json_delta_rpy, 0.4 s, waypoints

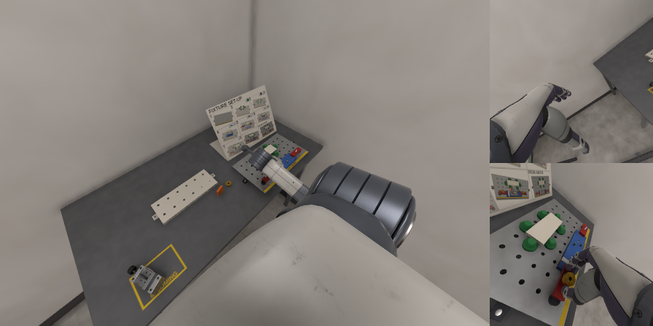R 363 -481 70, 0 0 -100, 1 -100 0, 32, tips 14 23 124, 24 70 126, 6 69 126, -10 41 57, -22 41 52. L 333 511 484, 0 0 -100, -100 0 0, 96, tips 15 12 123, 21 -106 124, 4 -106 125, -13 -107 122, -28 -104 102. Base. Head -45 50. Camera 106 -54 721, 45 -45 -77, -71 -71 0

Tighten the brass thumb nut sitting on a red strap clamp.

{"right": {"position": {"x": -1.8, "y": -1.3, "z": -0.4}, "rotation": {"roll": 0.0, "pitch": 0.4, "yaw": 52.1}, "grip": 0.34, "thumb": {"thumb_x": 1.0, "thumb_y": 0.6, "thumb_z": 0.0}, "index": {"index_x": 0.0, "index_y": 0.6, "index_z": 0.0}, "middle": {"middle_x": 0.0, "middle_y": 2.0, "middle_z": 0.0}, "ring": {"ring_x": 0.0, "ring_y": -1.0, "ring_z": 4.0}, "little": {"little_x": 0.0, "little_y": 0.0, "little_z": 3.0}}, "left": {"position": {"x": -0.8, "y": -0.4, "z": 0.5}}, "head": {"pan": 0.1, "tilt": 0.0}}
